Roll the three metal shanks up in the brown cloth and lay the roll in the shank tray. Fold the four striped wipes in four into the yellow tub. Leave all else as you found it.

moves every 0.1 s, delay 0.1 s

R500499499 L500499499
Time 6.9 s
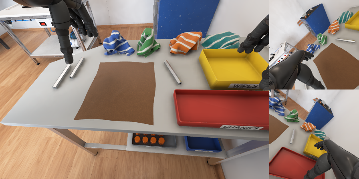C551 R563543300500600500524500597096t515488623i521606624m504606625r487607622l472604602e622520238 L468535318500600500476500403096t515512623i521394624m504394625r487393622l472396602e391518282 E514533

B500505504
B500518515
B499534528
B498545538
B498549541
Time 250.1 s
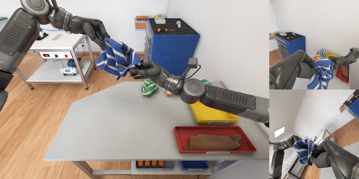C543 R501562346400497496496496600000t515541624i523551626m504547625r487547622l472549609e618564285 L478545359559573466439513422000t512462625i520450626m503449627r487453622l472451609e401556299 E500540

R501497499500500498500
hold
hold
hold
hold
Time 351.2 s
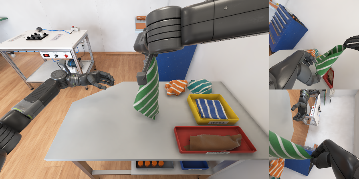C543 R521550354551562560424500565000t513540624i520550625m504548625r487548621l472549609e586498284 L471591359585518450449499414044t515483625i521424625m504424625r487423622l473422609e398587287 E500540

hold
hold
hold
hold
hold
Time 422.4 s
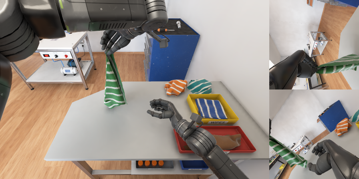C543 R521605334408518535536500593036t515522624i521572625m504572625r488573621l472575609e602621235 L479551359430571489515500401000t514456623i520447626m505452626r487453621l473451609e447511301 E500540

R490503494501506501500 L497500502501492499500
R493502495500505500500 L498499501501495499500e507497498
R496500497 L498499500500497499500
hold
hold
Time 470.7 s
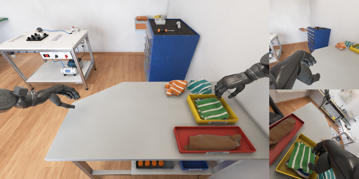C543 R619608355507600505401506512040t515520625i521574625m504575626r488575622l473577610e623557279 L435600339565576503486516402036t515478624i521428625m504427625r487427621l472426609e366552246 E500540

R489491507499512502500l500506499
R487490508499513503500
R486489509499515503500
R485490509499516503500l500501500
R485491510500516503500
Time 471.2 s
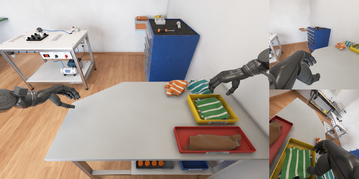C543 R612604359503600502406502535058t515511625i521583625m504583625r488584622l473585609e624556278 L435600339565576503486516402036t515478624i521428625m504427625r487427621l472426609e366552246 E500540

R485492510500516503500
R485493510500516504500e504496494
R486494511501516503500
R487496511501516503500
R487496511502516502500
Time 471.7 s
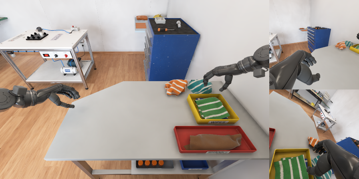C543 R605600365498600501420498560058t515510625i521583625m504583625r488584622l472586609e626554276 L435599339565576503486516402036t515478624i521428625m504427625r487427621l472426609e366552245 E500540

R487499510502515502500
R487499511503515502500
R487500512503515502500
R487501513502515502500
R487501513502515501500
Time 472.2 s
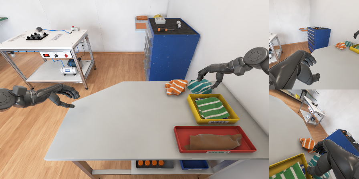C543 R598600371496600506439493579058t515510625i521583625m504583625r488584622l472586609e627554275 L435599339565576503486516402036t515478624i521428625m504427625r487427621l472426609e366552245 E500540

R487501514503516501500
R487502514503516501500
R487502514503516502500e495493507
R488502514503516501500
R488502514503516501500
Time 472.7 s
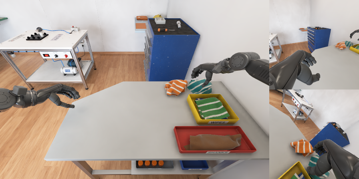C543 R592602378495599510461489591058t515510625i521583625m504583625r488584622l472586609e625553277 L435599339565576503486516402036t515478624i521428625m504427625r487427621l472426609e366552245 E500540

R488504514503516501500
R489503515503516501500
R489503515503517500500
R490504514503517500500
R490506514504518500500
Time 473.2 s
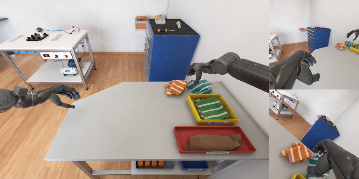C543 R586604388499599517492483598058t515510625i521583625m504583625r488584622l472586609e620551283 L435599339565576503486516402036t515478624i521428625m504427625r487427621l472426609e366552246 E500540

R490510515504519500500
R489513517504520500500
R489515517504521500500
R490516516503520499500e473508521
R492517514503518499500
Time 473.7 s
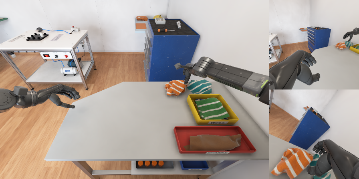C543 R581611396505597522525477594058t515510625i521583625m504583625r488584622l472586609e611555292 L435599339565576503486516402036t515478624i521428625m504427625r487427621l472426609e366552246 E500540

R494516512503514499500
R495516510502510499500
R498515507
R500514505500502500500
R502514504
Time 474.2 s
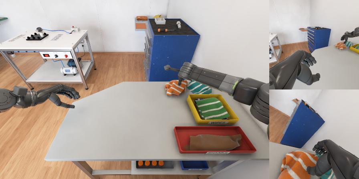C543 R579619402511597523541474588058t515510625i521583625m504583625r488584622l472586609e600560300 L435599339565576503486516402036t515478624i521428625m504427625r487427621l472426609e366552245 E500540

R502513504
R502514503
R502513502
R502512502
R503511501
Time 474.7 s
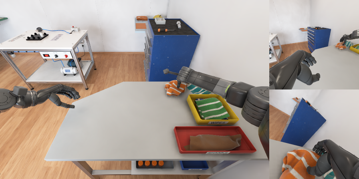C543 R579627404511597523541475587058t515510625i521583625m504583625r488584622l472586609e596564301 L435599339565576503486516402036t515478624i521428625m504427625r487427621l472426609e366552245 E500540

R503509501
R503506500
R502503499
R501500499
hold
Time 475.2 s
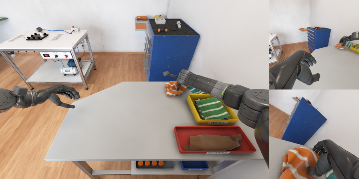C543 R580630405511597523541475587058t515510625i521583625m504583625r488584622l472586609e595567302 L435599339565576503486516402036t515478624i521428625m504427625r487427621l472426609e366552245 E500540

hold
R501501500t500505500i500495500m500495500r500495500l500495500
R501503500e497499502
R501505500i500495500m500495500r500495500l500495500
R501504501t500504500i500495500m500495500r500495500l500495500
R501505501t500504500i500495500m500495500r500495500l500495500
R501504501t500504500i500495500m500495500r500495500l500495500
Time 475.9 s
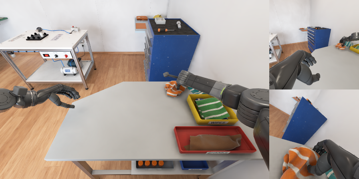C543 R580632405511597523541474587048t515515625i521578625m504578626r488579622l473580609e594567302 L435599339565576503486516402036t515478624i521428625m504427625r487427621l472426609e366552245 E500540

Rt500504500i500495500m500495500r500494500l500495500
R501500499t500505500i500495500m500495500r500494500l500495500
Rt500505500i500495500m500495500r500494500l500495500
Rt500505500i500495500m500494500r500494500l500495500
Rt500505500i500495500m500494500r500494500l500495500
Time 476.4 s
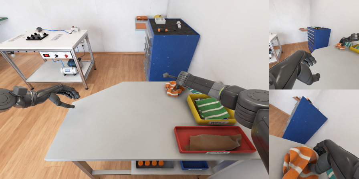C543 R580634405511597523541475587034t515521625i521570625m504569626r488570622l472572609e593568302 L435599339565576503486516402036t515478624i521428625m504427625r487427621l472426609e366552245 E500540

Rt500506500i500495500m500494500r500494500l500495500
Rt500506500i500495500m500494500r500494500l500495500
Rt500506500i500495500m500494500r500494500l500495500
Rt500506500i500495500m500494500r500494500l500495500
Rt500506500i500495500m500494500r500494499l500495500
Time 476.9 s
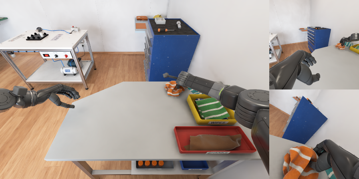C543 R580634405511597523541474587017t515529625i521562625m504560626r488560622l472564609e593568302 L435599339565576503486516402036t515478624i521428625m504427625r487427621l472426609e366552245 E500540

Rt500506500i500495500m500494500r500494499l500495500
Rt500506500i500494500m500494500r500494500l500495500
Rt500507499i500494499m500494499l500495500
Rt500507499i500494499m500494499r500495500l501495500
Rt500509499i500494499l501494500
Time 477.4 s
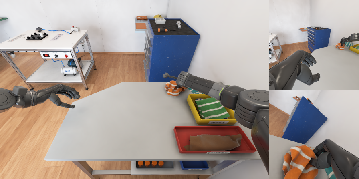C543 R580634405511597523541474587002t515536625i521554626m504551626r488550622l472555609e593568302 L435599339565576503486516402036t515478624i521428625m504427625r487427621l472426609e366552245 E500540

Rt500504499
Ri499494498
Rt501514496m500494497
Rt502523492i499491496m500493496
Rt503529489i499488495m501491495
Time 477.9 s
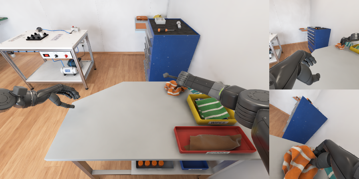C543 R580634405511597523541474587000t515535626i521551626m504550627r488547622l473549609e593568302 L435599339565576503486516402036t515478624i521428625m504427625r487427621l472426609e366552245 E500540

Rm501491495
R500495499
R500488498 L502499499500501499500
R499478497500499501500 L503499500500501498500
R498470495500498501500 L504498500499501496500
R496466494500497501500 L505498500499500496500
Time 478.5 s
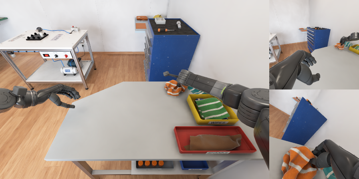C543 R580629405511597523541475588000t515537626i523551626m503550627r488547622l473549609e595566302 L435599339566575503485517402036t515478624i521428625m504427625r487427621l472426609e366552246 E500540

R496462493500496501500e515478494 L506498500499500496500
R495460493500495502500 L506499500499501495500
R494460492500495502500 L506499501498501495500
R492462491500495502500 L506499501498501495500
R491464491499495503500 L506498501499501495500
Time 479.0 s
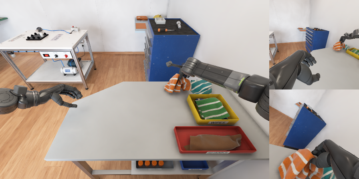C543 R577611402507597524535475590000t515537626i523552626m503550627r488547622l473549609e602556299 L438599340572569500486515402036t515478624i521428625m504427625r487427621l472426609e366552248 E500540

R489466490499494503500e508483495 L507498500499500494500
R486465489500492503500e509482493 L508497500499500494500
R483465487500491504500 L508497500498500493500
R481465486499491504500 L508497501498500493500
R479465486499490504500 L509497501498500493500
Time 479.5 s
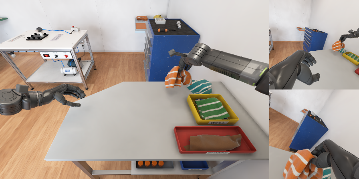C543 R570593397499597524525477594000t515538626i523552626m503550627r488547622l473549609e607548295 L442598340579561498486514402036t515478624i521428625m504427625r487427621l472426609e367554250 E500540

R478464485499489505500 L510497501499500493500
R477467484498489505500 L510497500499500493500
R475467483498489505500 L510497500498500492500
R475469484498489505500e500488497 L510497500498500492500
R477471484499489505500 L510497500499500493500
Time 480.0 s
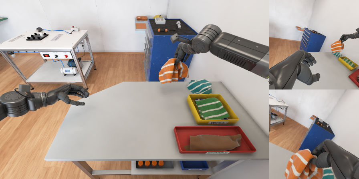C543 R557577390487597521509481598000t515538626i523552626m503550627r488547622l473549609e609543293 L446597341586550496488512402036t515478624i521428625m504427625r487427621l472426609e368556253 E500540

R477473483498489505500 L510497500499500493500
R477474482498490505500 L510496501499501493500
R477475481498490505500 L511497501498501492500
R475475480498490505500 L511497501498500492500
R474475478497489505500e497490500 L512498500498500492500
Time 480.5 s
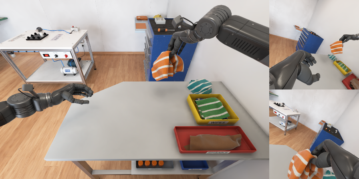C543 R546564382477596515494483598000t515538626i523552626m503550627r488547622l473549609e610538292 L451595341591540494488512401036t515478624i521428625m504427625r487427621l472426609e369564254 E500540

R472476476496489505500 L512497500498500491500
R473476476496489505500 L512497500499500491500
R472478476496489506500 L512497500499500491500
R473479477497489506500 L512497500499501492500
R474481477497490505500 L512497500498501492500
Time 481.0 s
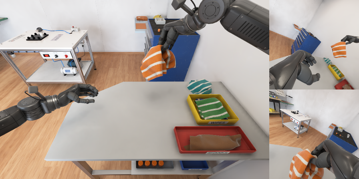C543 R530551370466594503475488596000t515538626i523552626m503550627r488547622l473549609e607534293 L458594342597524493490510401036t515478624i521428625m504427625r487427621l472426609e371574255 E500540

R476482478496491504500 L511497500498500493500
R479484480496492504500 L509498500499500493500
R482487483497493503500 L508498499499500494500
R486490486498494502500 L507498499499500496500
R491493491499496502500 L505498500500500497500
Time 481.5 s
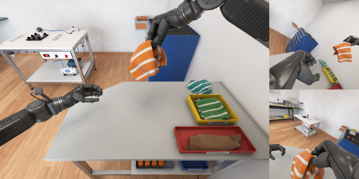C543 R517543359459591492461491592000t515538626i523552626m503550627r488547622l473549609e604533295 L462593343599511491490508401036t515478624i521428625m504427625r487427621l472426609e374582256 E500540

R496496495 L503498500
hold
hold
hold
hold
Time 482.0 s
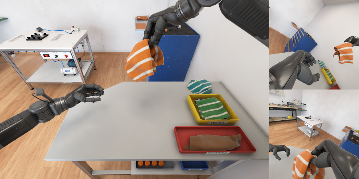C543 R515542357458590490458491590000t515538626i523552626m503550627r488547622l473549609e603533296 L464592343599509491490508401036t515478624i521428625m504427625r487427621l472426609e375584256 E500540

hold
R502499499
hold
R502499498
hold
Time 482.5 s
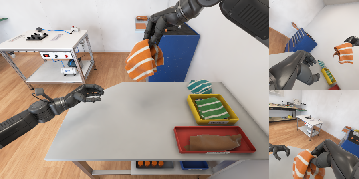C543 R515542357458590490458491590000t515538626i523552626m503550627r488547622l473549609e603533296 L464592343599509491490508401036t515478624i521428625m504427625r487427621l472426609e375584256 E500540

hold
R501499499
hold
hold
hold
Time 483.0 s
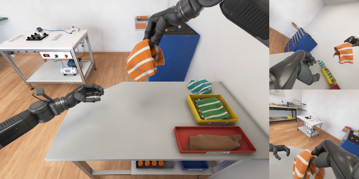C543 R515542357458590490458491590000t515538626i523552626m503550627r488547622l473549609e603533295 L464592343599509491490508401036t515478624i521428625m504427625r487427621l472426609e375584256 E500540

hold
hold
hold
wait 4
L506499501499500498500e504509502
Re500496499 L512500504498500495500e509517504
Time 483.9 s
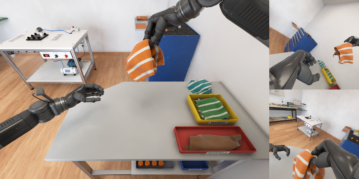C543 R515542357458590490458491590000t515538626i523552626m503550627r488547622l473549609e603533295 L464592343599509491490508401036t515478624i521428625m504427625r487427621l472426609e375584256 E500540

L518501507497499492500e515524507
L521500508498498491500e519527507
L525500509497498490500e523532508
L526500510497498489500e527534508
L526500510497498489500e530533508
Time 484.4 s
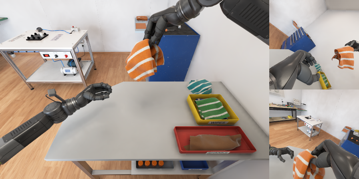C543 R515542357458590490458491590000t515538626i523552626m503550627r488547622l473549609e603531295 L474592347600493493493505400036t515478624i521428625m504427625r487427621l472426609e383596259 E500540

L524500509498499489500e531531506
L525500509498499489500e534530506
L526499509498498489500e537529506
L526497510498498489500e539527505
L527497510498499489500e542526505
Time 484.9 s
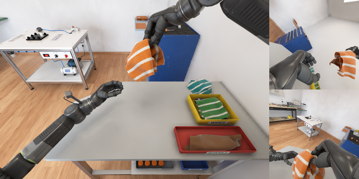C543 R515542357458590490458491590000t515538626i523552626m503550627r488547622l473549609e603532295 L485592352597476496496502400036t515478624i521428625m504427625r487427621l472426609e399612262 E500540

L526496509499499490500e542523504
L524496508499498490500e540519503
L519496506499498492500e534514502
L515497504499499494500e527510501
L507497502
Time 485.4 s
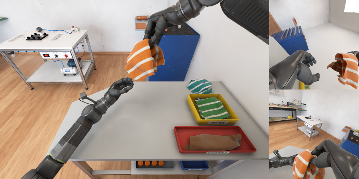C543 R515542357458590490458491590000t515538626i523552626m503550627r488547622l473549609e603532295 L497590357591458499499500400036t515478624i521428625m504427625r487427621l472426609e419623264 E500540

L502499500500500499500
hold
L500499499
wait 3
L498498499
hold
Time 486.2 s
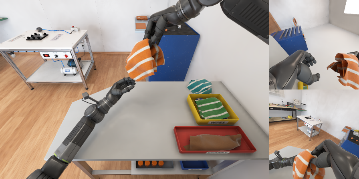C543 R515542357458590490458491590000t515538626i523552626m503550627r488547622l473549609e603532295 L499590357590457499499500400036t515478624i521428625m504427625r487427621l472426609e423624264 E500540

hold
hold
L504495500498498498500t500498500i500501500m500502500r500502500l500502500
L507491500495496496500t500496499m500501500
L512487499493494494500t501489498i500504499m500503499e513506495
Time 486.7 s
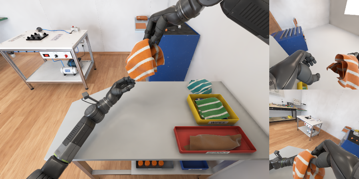C543 R515542357458590490458491590000t515538626i523552626m503550627r488547622l473549609e603532295 L499588358589455501500498400034t515478624i521428625m504428625r487428621l472426609e423624264 E500540

L513485499492493493500t500499500i500499500m501500500e515506496
L515483500492492492500t501494499i500503500m500502500e514503500
L515484501493493493500t500505501i500500501m500500501e510500505
L515485501495495495500
L514486501497497497500
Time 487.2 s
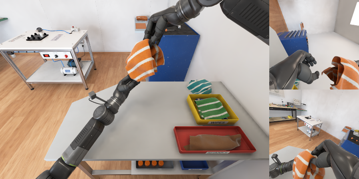C543 R515542357458590490458491590000t515538626i523552626m503550627r488547622l473549609e603532295 L506581359582446518511484402028t515473624i521430625m504430625r487429621l472427609e429626264 E500540

L513487502
L513489502
L513489502t500501500
L513490502
L512490502
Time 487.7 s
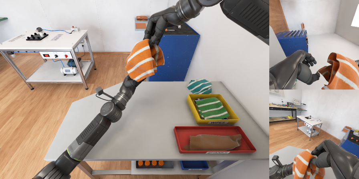C543 R515542357458590490458491590000t515538626i523552626m503550627r488547622l473549609e603532295 L513575361581445520513482402032t515476624i521430625m504430626r487429621l472427609e431623270 E500540

L511492502
L509493502e509499505
L506495501e508500503
L503496500e504499502
Le501499501
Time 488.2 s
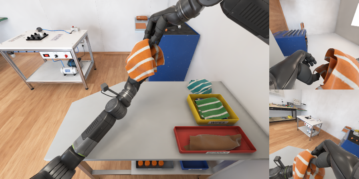C543 R515542357458590490458491590000t515538626i523552626m503550627r488547622l473549609e602532295 L518572362581445520513482402032t515477624i521430625m504430626r487429621l472427609e435622273 E500540

hold
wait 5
Li500501500m500501500l500501500
L500499499t500496500i500505500m500506500r500505500l500506500
Li500505500
L501499499t500496500i500505500m500506499r500505500l501505500
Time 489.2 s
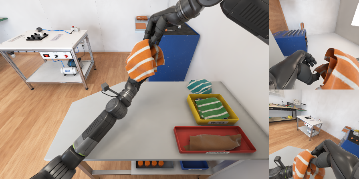C543 R515542357458590490458491590000t515538626i523552626m503550627r488547622l473549609e603532295 L518572362581445520512482402027t515475624i521433625m504433626r487431621l472431609e435622274 E500540

L501499499t500496500i500505500m500506499r500505500l501505500
Li500505500m500505500r500505500l500505500
Lt500496500i500505500m500504500r500505500
Lt500496500i500506500m500505500r500505500l500504500
Lt500496500i500506500m500505500r500505500l500504500
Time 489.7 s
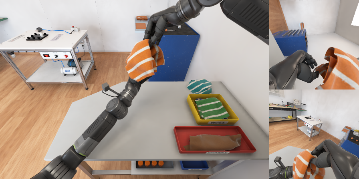C543 R515542357458590490458491590000t515538626i523552626m503550627r488547622l473549609e603532295 L519572362581445520512482402014t515469624i521440626m504441625r487439621l472438609e436622274 E500540

Lt500496500i500506500m500505500r500505500l500504500
Lt500496500i500506500m500505500r500505500l500504500
Lt499496500i500506499m500505500r500505500l500504500
Lt499496500i500507498m500505500r500505500l500504500
Lt500496500m500505500r500505500l500505500
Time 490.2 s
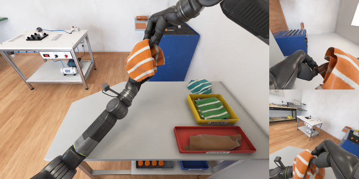C543 R515542357458590490458491590000t515538626i523552626m503550627r488547622l473549609e603532295 L519572362581445520512482402000t515464624i521449626m504449625r487447622l472445609e436622274 E500540

Lt500494500m500504500r500505500l501505500
Lt500493500l501505500
Lt500495499i499501500
Lt501488496i499506498m501504498
Lt502480492i498511496m501507496
